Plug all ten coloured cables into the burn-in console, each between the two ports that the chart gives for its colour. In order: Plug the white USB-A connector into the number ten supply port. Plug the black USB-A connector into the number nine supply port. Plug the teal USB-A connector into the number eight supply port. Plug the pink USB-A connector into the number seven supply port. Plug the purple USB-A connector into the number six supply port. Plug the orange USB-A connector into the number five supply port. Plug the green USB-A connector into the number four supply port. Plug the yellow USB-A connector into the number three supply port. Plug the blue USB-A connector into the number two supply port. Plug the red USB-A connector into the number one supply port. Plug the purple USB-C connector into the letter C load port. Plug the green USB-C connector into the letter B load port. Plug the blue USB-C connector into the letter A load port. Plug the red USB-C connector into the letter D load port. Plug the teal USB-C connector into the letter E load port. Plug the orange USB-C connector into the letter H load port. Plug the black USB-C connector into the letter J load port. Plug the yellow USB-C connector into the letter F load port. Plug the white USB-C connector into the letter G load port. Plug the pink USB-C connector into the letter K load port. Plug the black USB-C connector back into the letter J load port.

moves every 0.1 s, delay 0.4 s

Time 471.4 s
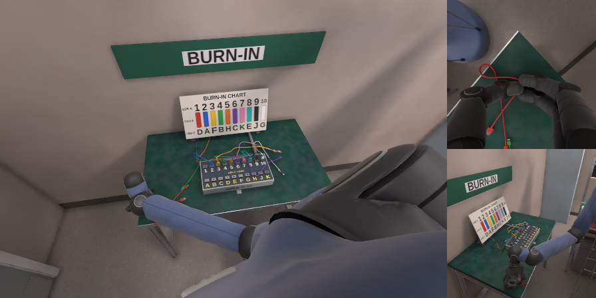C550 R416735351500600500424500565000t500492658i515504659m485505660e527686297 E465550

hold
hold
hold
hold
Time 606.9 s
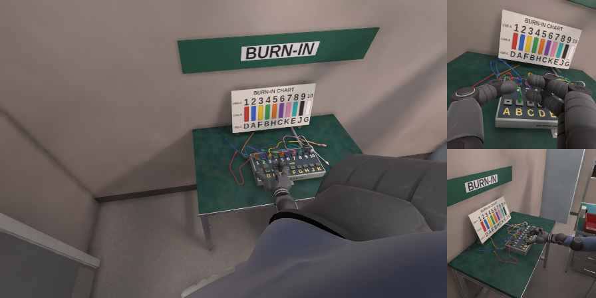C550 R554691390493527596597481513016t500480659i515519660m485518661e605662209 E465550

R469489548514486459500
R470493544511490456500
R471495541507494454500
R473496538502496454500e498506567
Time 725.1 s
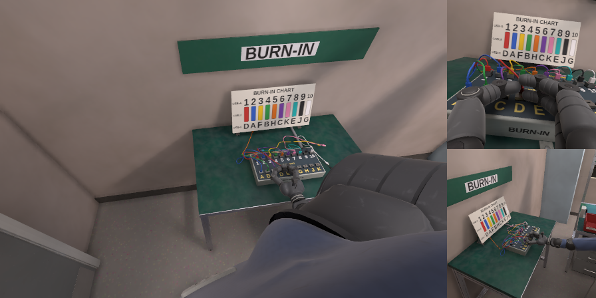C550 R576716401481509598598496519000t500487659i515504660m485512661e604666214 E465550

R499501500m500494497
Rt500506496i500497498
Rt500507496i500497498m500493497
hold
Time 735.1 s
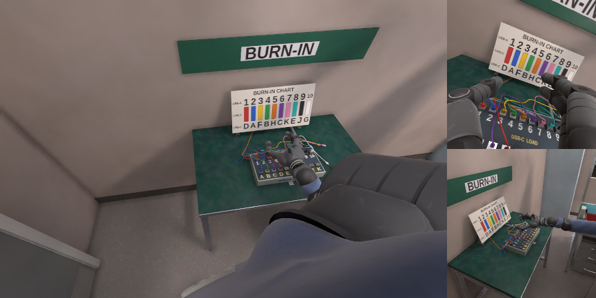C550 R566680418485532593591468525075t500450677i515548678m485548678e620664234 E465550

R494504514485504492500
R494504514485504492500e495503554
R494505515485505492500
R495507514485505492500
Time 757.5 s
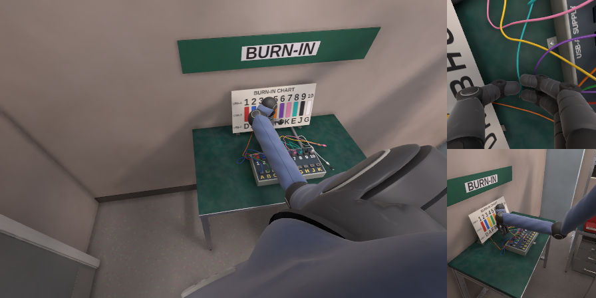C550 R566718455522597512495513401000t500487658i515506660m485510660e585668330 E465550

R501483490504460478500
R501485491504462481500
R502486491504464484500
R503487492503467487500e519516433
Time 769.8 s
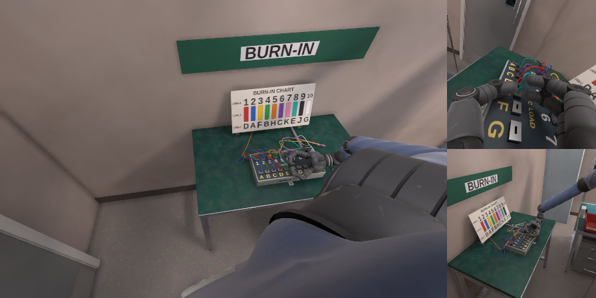C550 R587714400403524494486465593014t500481658i515517660m485517660e660607319 E465550

R503493494493511489500
R502493494494516490500
R502493491495520491500
R501492490497524492500e499519427
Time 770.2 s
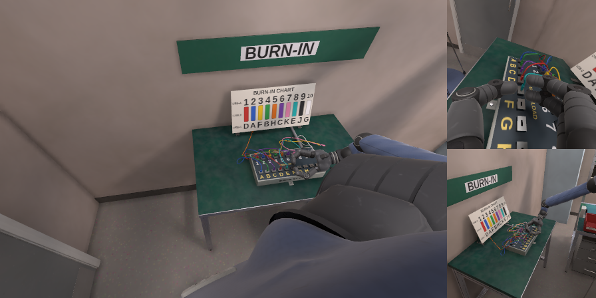C550 R589712399408540502492476597014t500481658i515517660m485517660e666609302 E465550

R500493490499529495500e498512421
R498494491502533498500e495508420
R494495493505535501500e489510423
R491496495507537504500e482515430
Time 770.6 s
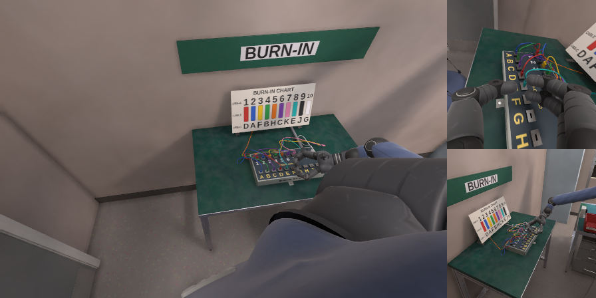C550 R590710396418553523516483597014t500481658i515517660m485517660e667616275 E465550

R490499496507537507500e476521439
R490501497507535508500e471527452
R489502499508531508500e470531465
R489503500507528508500e465537472
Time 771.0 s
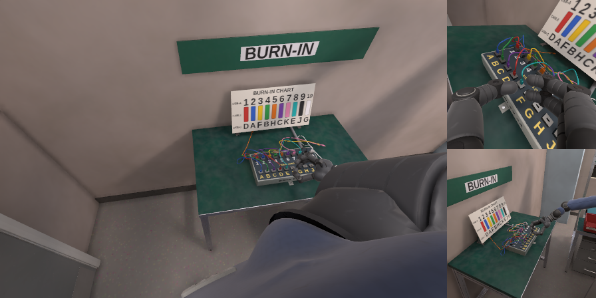C550 R589708395439551561561480577014t500481658i515517660m485517660e664619244 E465550

R488503503507527508500e448552470
R485504506507527509500e429565470
R483505509505521507500e435557482
R485505513503511503500e462535501
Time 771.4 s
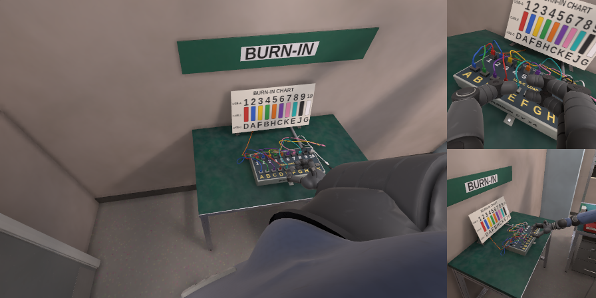C550 R587708396468539586590484540014t500481658i515517660m485517660e653630228 E465550

R491504514e486517511
R496504510
R497502505
hold
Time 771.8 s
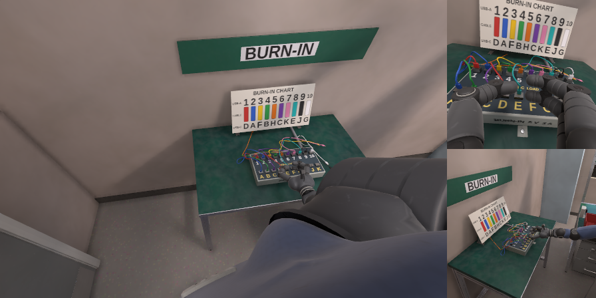C550 R583710400491531595599492512014t500481658i515517660m485517660e630651220 E465550

hold
hold
hold
hold
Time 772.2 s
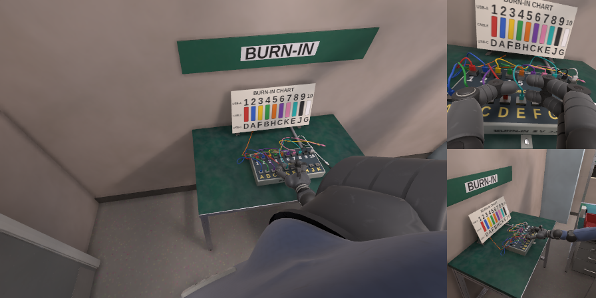C550 R582711402492531595599491511014t500481658i515517660m485517660e628653222 E465550

hold
R499500502
hold
hold
hold
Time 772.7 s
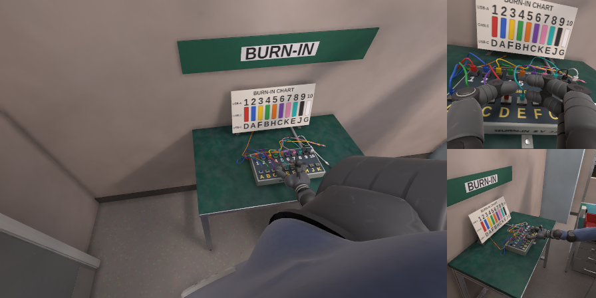C550 R582711402492531595599491511014t500481658i515517660m485517660e629653222 E465550

R499500500
R497501501
R496502502
R497503501
R498503500
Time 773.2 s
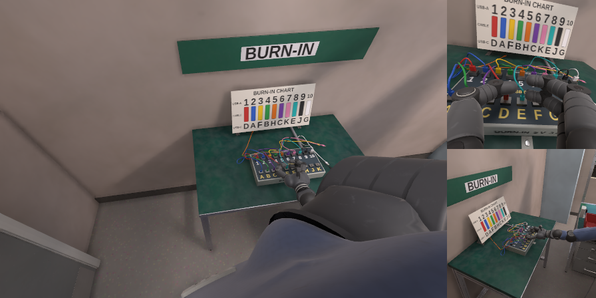C550 R582711403492531595599491511014t500481658i515517660m485517660e629654223 E465550

hold
R499501500
R499502499
Rt500500501
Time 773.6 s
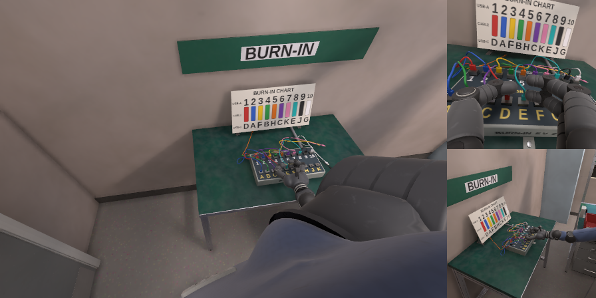C550 R581712403492531595599491511013t500481658i515517660m485517660e628655223 E465550

R500502499
Rm500499501
R500503499
Rm500498500
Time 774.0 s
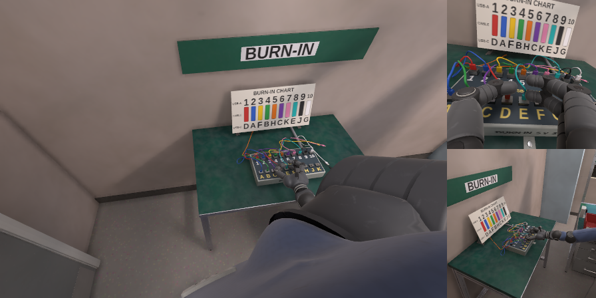C550 R581713403492530595599491511014t500481658i515517660m485518660e627655223 E465550

R499504500
R499505500
Rt500500499
R499506500
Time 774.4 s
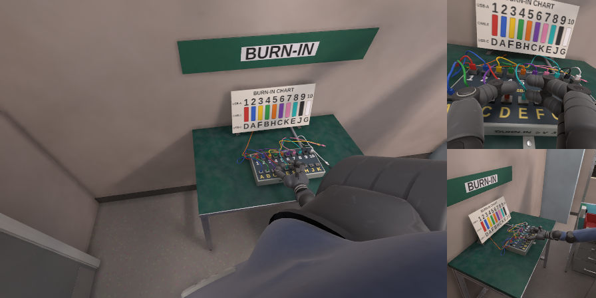C550 R582713403492530595599491511014t500481659i515517660m485518660e628655224 E465550

R499507500
Rt500501500m500499501
R499506499
R499507499
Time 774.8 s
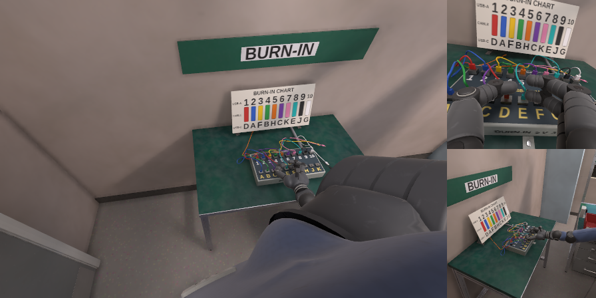C550 R582713404492530595599491511014t500481659i515517660m485517660e628655224 E465550

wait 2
R499500500
hold
Rm500500501
Rm500500501
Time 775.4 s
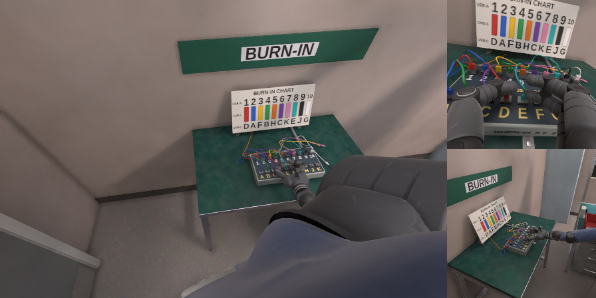C550 R582713404492530595599491511013t500482659i515517660m485517660e628655224 E465550

hold
hold
R498501499
R498502499500500501500
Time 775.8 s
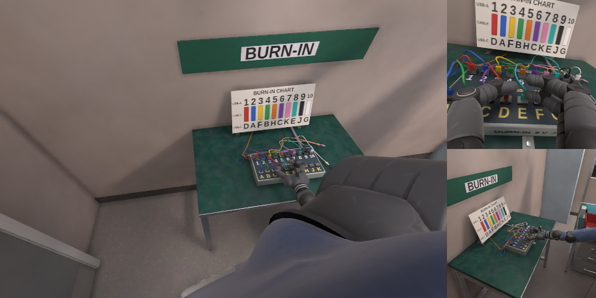C550 R582713403492531595599491511013t500482659i515517660m485516660e628655223 E465550

R498503499t500499500
R498504499
hold
R498505499499500500500
R498506499m500499499
hold
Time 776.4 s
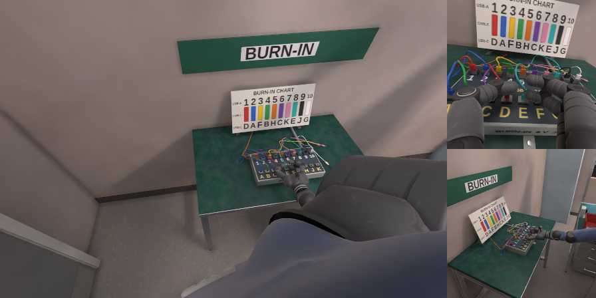C550 R582713403492530595599492511013t500482658i515517660m485518661e627655223 E465550

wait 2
R499503499m500498499
R499500499
R500497498
R501494497m500498499
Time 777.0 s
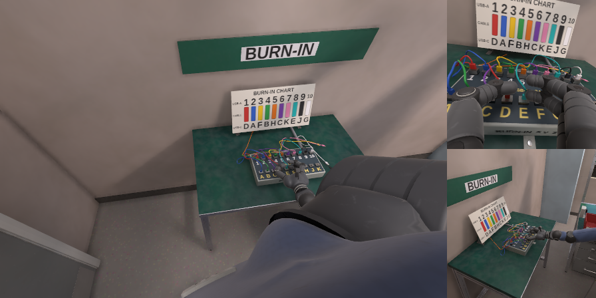C550 R582713404492531595599492511014t500482658i515517660m485518660e628655224 E465550

Rt500500501m500499500
hold
R499498500m500501501
hold
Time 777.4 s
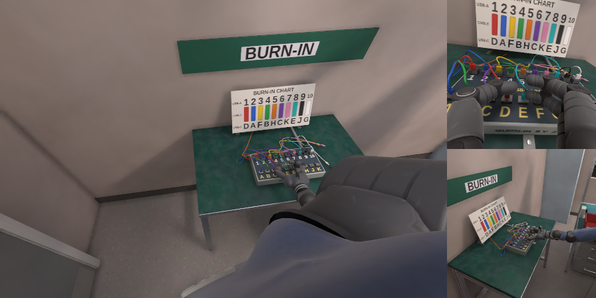C550 R582712402491531595599492511013t500481658i515517660m485517660e628654222 E465550

Rt500500499
hold
R499497498t500499500i500501500m500502500
R500493494
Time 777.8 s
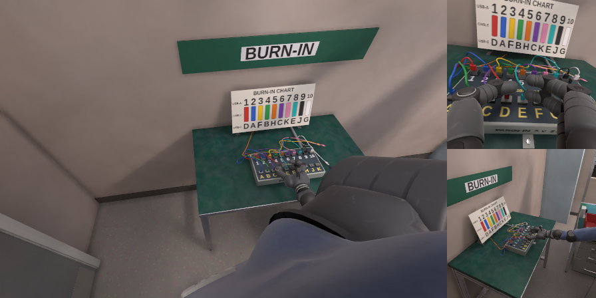C550 R582711402492531595599492511013t500481659i515517660m485517660e628654222 E465550

R501484487501500499500
R501474480502500498500t500499500e508485482
R499465479504500496500e505485479
R496459483507500493500e498491480
R489458500512502489500e485509492
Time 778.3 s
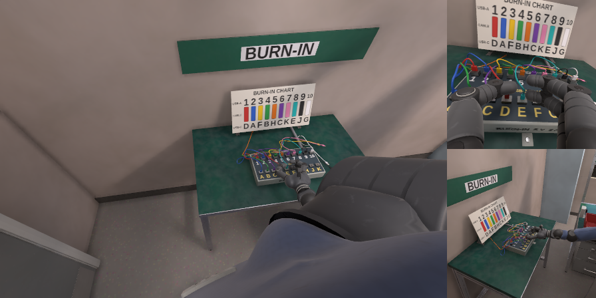C550 R582708400492531595599492511015t500481659i515518660m485519660e629652219 E465550

R479462524516503483500
R473471541517505477500e468542539
R472480546516508473500e479539559
R474486544514510471500e475538561
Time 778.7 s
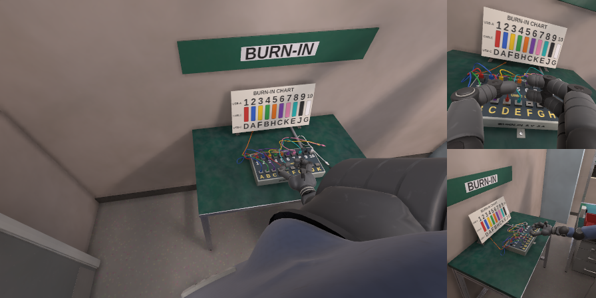C550 R581692394495522597598481509016t500480659i515518660m485519660e628649212 E465550

R474490543507511469500e461540555
R473492542501513467500e451540553
R474493541494513466500e454533553
R476496539485511468500e461524552
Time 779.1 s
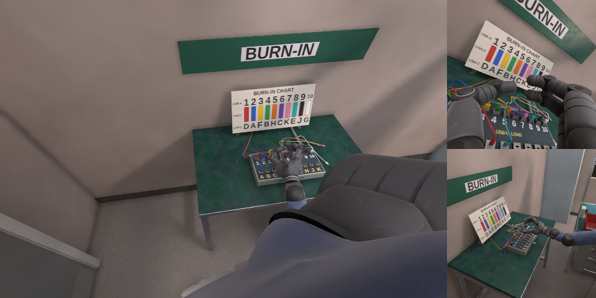C550 R571682412508499600583445492016t500480659i515518660m485519660e617665232 E465550

R478497537479509471500e465519552
R481498534474505473500e472514552
R482498532469501476500e475509554
R483500530465496478500e479504557
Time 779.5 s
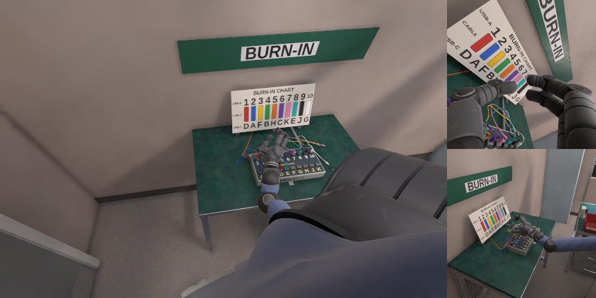C550 R562679430524499597545412487016t500480659i515518660m485519660e599679254 E465550

R483503529463491479500e484499564
R485507528461486480500
R486512526460481482500
R489515523462478484500
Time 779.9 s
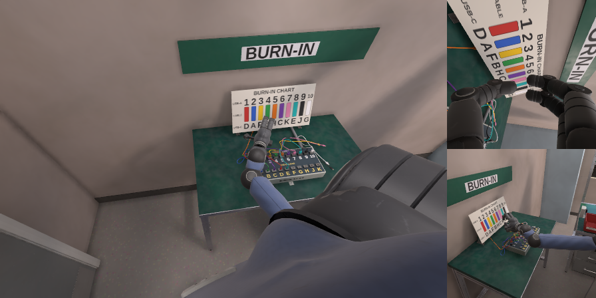C550 R554681444531529591509404527016t500480659i515518660m485519660e588683276 E465550

R492516518466476487500
R494518514468475489500
R493523512468471491500
R493527513467466493500
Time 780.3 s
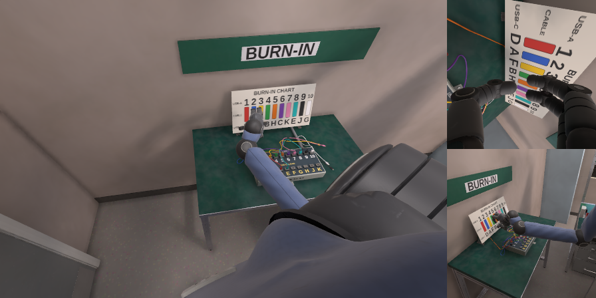C550 R548688455524566571472435570016t500480659i515518660m485519660e589678304 E465550

R492534511469464495500
R495537510472463496500
R498541508475462498500
R499542507480465500500
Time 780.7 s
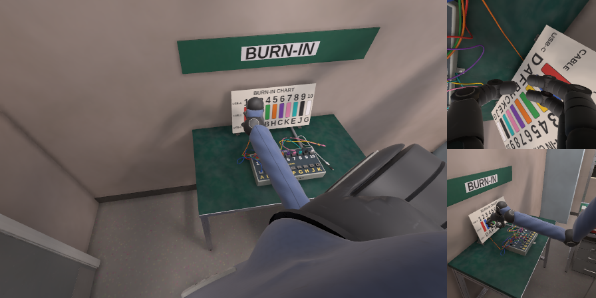C550 R545699461512591540433478571016t500480659i515518660m485519660e565680315 E465550

R499539503487475502500
R499531501493485502500
R500520499
R500510499500498500500
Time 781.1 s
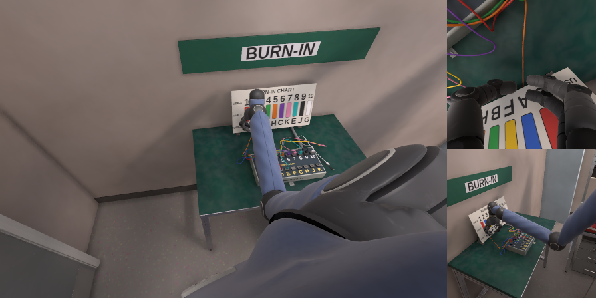C550 R544718464502600507404500529016t500480659i515518660m485519660e546675330 E465550

R501504499
hold
R500499500
R500499500500501499500m500499500
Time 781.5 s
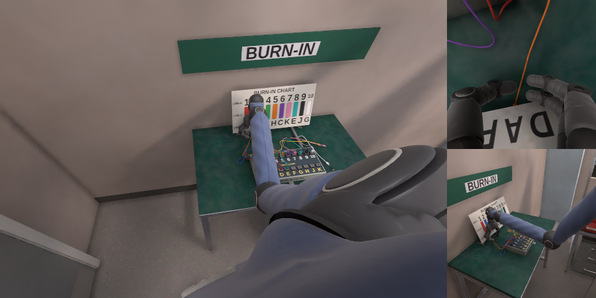C550 R544728464500600500401500515016t500480659i515518660m485519660e544673333 E465550

hold
hold
R498499496500498500500
R496500492500496500500
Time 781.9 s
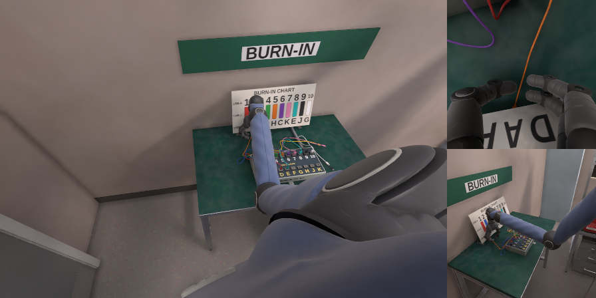C550 R544729464500600500401500515016t500480659i515518660m485519660e544673333 E465550

R495502491
R496504492
R498507494
R499508497
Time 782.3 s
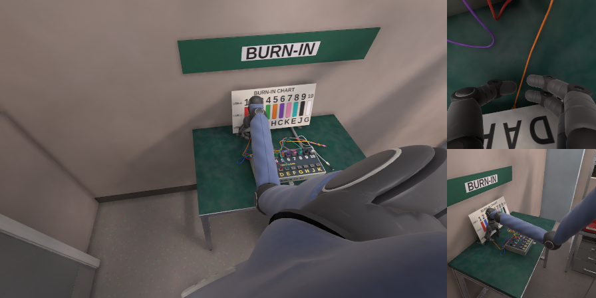C550 R543729463500600500401500511016t500480659i515518660m485518660e543674331 E465550

hold
R500500499
hold
hold
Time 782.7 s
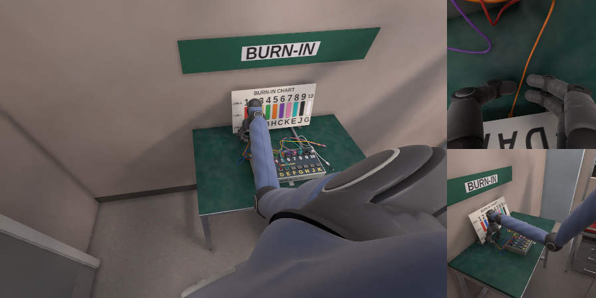C550 R542732461500600500401500511016t500480659i515518660m485518660e543675330 E465550

hold
hold
R500498498
R500497497
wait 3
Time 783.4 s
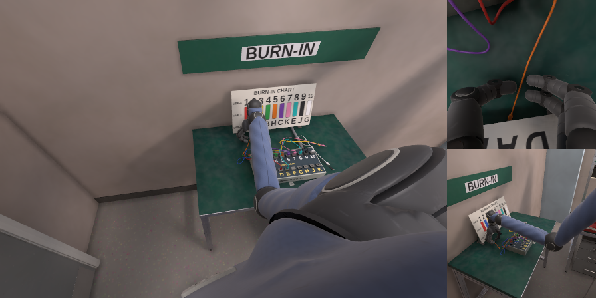C550 R542733461500600500401500511016t500480659i515518660m485518660e543675329 E465550

R500499499
R500501499
R500502499
R499502499
R499502499
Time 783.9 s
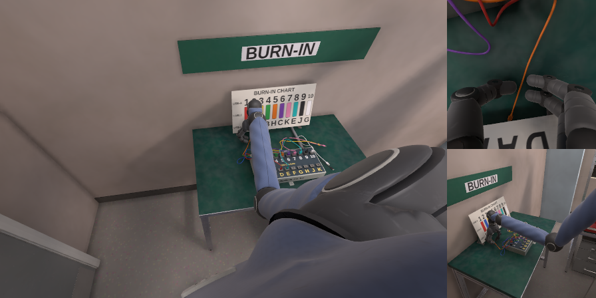C550 R542733460500600500401500511016t500480659i515518660m485518660e543675329 E465550

R499502499
R500502499
R500502499
R500501498
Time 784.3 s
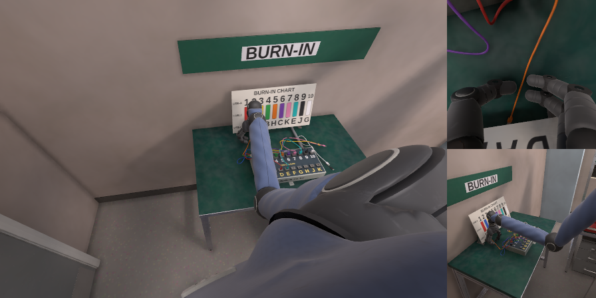C550 R542734461500600500401500511016t500480659i515518660m485518660e543675329 E465550

hold
R500498499m500501500
hold
hold
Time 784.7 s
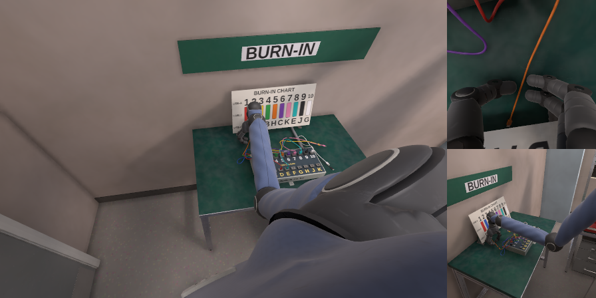C550 R542736461500600500401500511016t500480659i515518660m485518660e543675329 E465550

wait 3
R499498498t500505500i500495500m500495500
hold
Rt500505500i500495500m500495500
Rt500504500i500495500m500495500
Rt500503500i500495500m500495500
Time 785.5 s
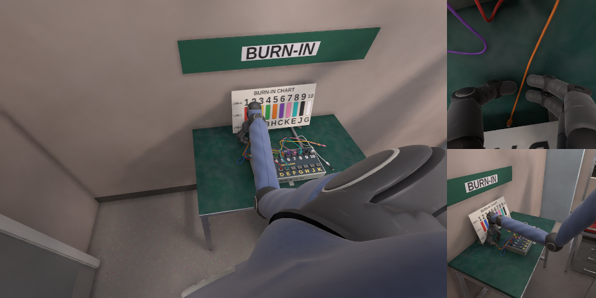C550 R542736461500600500401500511016t500480659i515518660m485519660e543675329 E465550

Rt500503500i500495500m500495500
Rt500504500i500495500m500495500
Rt500504500i500495500m500495500
Rt500504500i500495500m500495500
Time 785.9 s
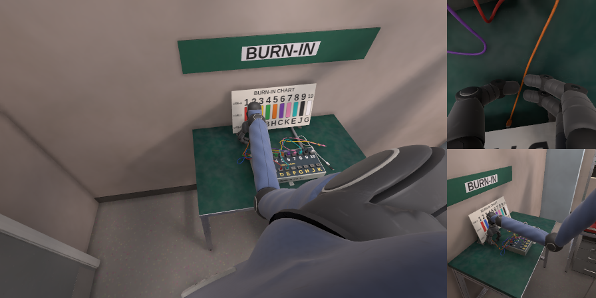C550 R542736461500600500401500511004t500486659i515512660m485512660e543675329 E465550

Rt500505500i500495500m500495500
hold
Rt500502498i500498498m500498498
R500500499500499499500t500504497i500496497m500496497
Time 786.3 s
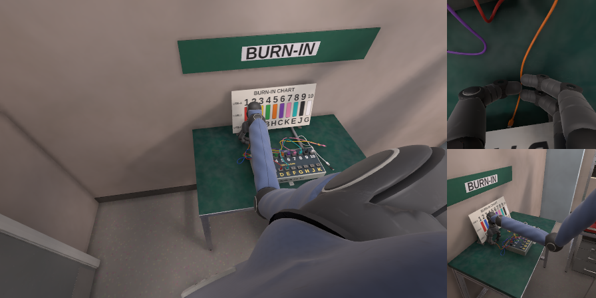C550 R542736461500600500401500511000t500490659i515507661m485507660e543675329 E465550

Rt500506496i500495497m500494497
R500499499500500500500
hold
Rt500505497
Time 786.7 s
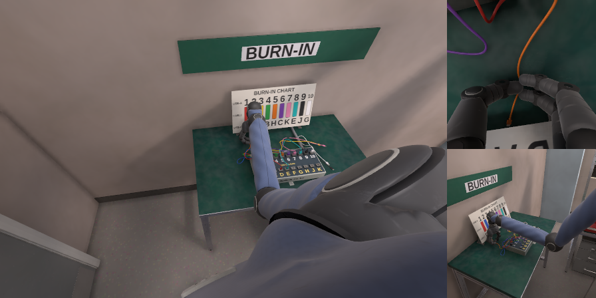C550 R542736461500600500401500511000t500491660i515505661m485505661e544675329 E465550

hold
hold
R500498495500498500500
R500498490500496500500
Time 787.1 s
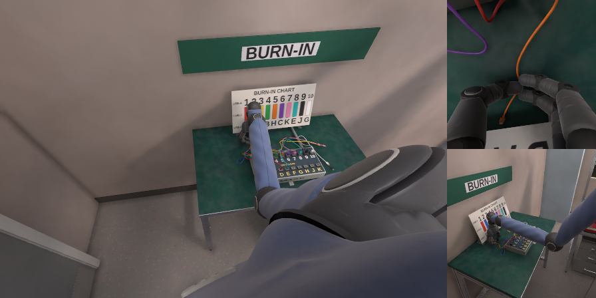C550 R542736461500600500401500511000t500491659i515504661m485504661e544675329 E465550

R502497483501494500500
R504496477501492500500
R507496474500490500500
R510497474500489500500
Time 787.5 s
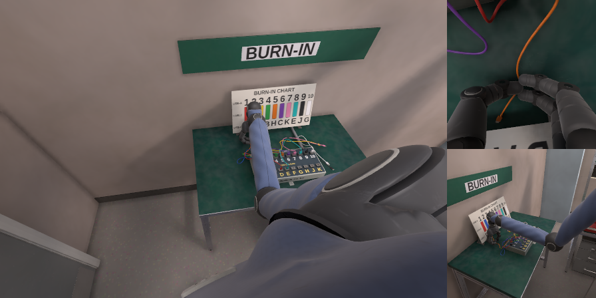C550 R542736460500600500400500509000t500491659i515504661m485504661e544676328 E465550

R511498475499489500500
R511498478499490500500
R507499483500492500500
R505499488500495500500
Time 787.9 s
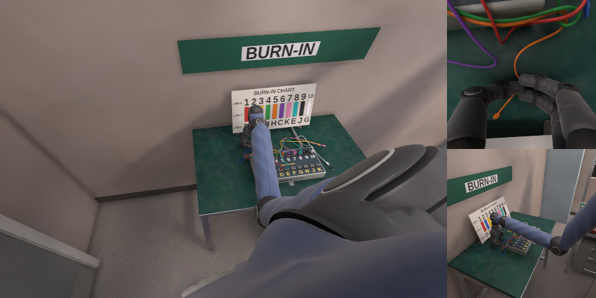C550 R544735450500600501400500496000t500491659i515504661m485504661e544680318 E465550

R502498494
hold
R500499499
hold
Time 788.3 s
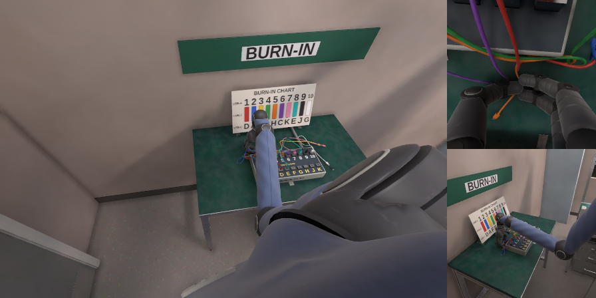C550 R548735442500600501402500482000t500491659i515504661m485504661e543683311 E465550

hold
R500498499500492499500t500507496i500494497m500495497
R500499499500484499500t500511493i500491495m500491495
R500500499500484500500t500515490i500488492m500488492
